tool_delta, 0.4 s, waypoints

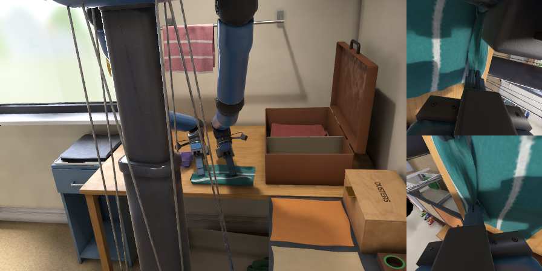R 70 722 1312, 17 79 -59, 13 57 81, 2. L -64 724 1330, 8 73 -68, -12 -67 -73, 4. Base. Camera 1516, -3 38 92, 100 8 0

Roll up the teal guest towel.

R490481470483501505503 L506524470523499504502 B500500500
